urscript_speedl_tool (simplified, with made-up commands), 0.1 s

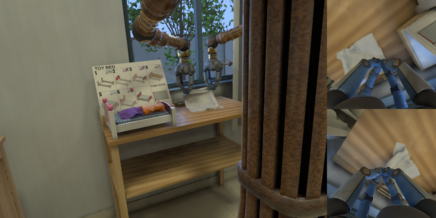R 306 266 1445, 0 100 0, -94 0 -35, 4, tips 0 -9 179, 8 2 179, 2 14 180, -11 -1 179. L 121 268 1375, 0 100 0, -87 0 -50, 0, tips 0 8 179, 10 -2 179, 1 -12 180, -12 1 180. Base. Camera 1144, -2 26 97, 100 8 0

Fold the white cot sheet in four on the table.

right: speedl(in_tool([0.000, 0.000, 0.000, 0.00, 0.00, 0.00]), a=5)
right: rq_move(255)
right: set_thumb([0.000, 0.000, 0.000])
right: set_index([0.000, 0.000, 0.000])
right: set_middle([0.000, 0.000, 0.000])
right: set_ring([0.000, 0.000, 0.000])
left: speedl(in_tool([0.000, 0.000, 0.000, 0.00, 0.00, 0.00]), a=5)
left: rq_move(255)
left: set_thumb([0.000, 0.000, 0.000])
left: set_index([0.000, 0.000, 0.000])
left: set_middle([0.000, 0.000, 0.000])
left: set_ring([0.000, 0.000, 0.000])
set_base([0.000, 0.000, 0.00])
